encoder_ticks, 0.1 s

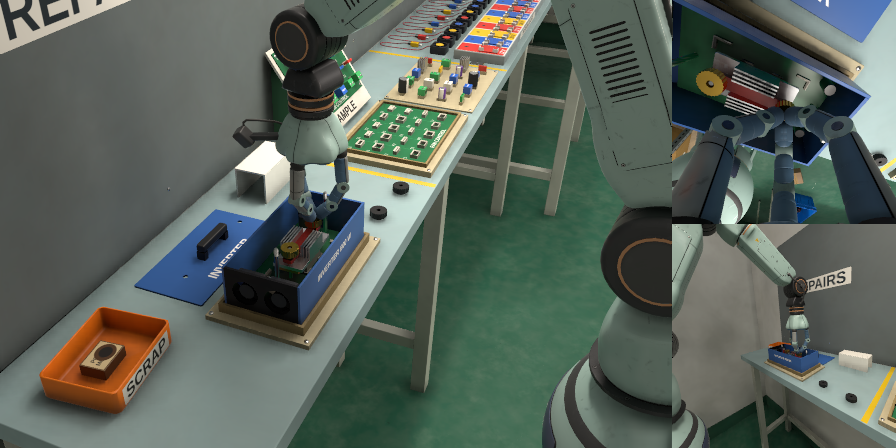R joints 10 9 110 2 50 84, 407 -69 87, 0 0 -100, -8 -100 0, 2, tips 0 -9 146, 7 4 146, -8 5 146. Torso joints 148. Base. Camera 48 700 613, 32 -77 -54, -92 -39 0
2158,2147,3304,2076,2615,3002,2,0,-9,146,7,4,146,-8,5,146,148,0,0,2048

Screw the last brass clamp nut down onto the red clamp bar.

2157,2155,3312,2078,2598,3341,14,0,-14,149,12,8,149,-13,7,149,147,0,0,2048
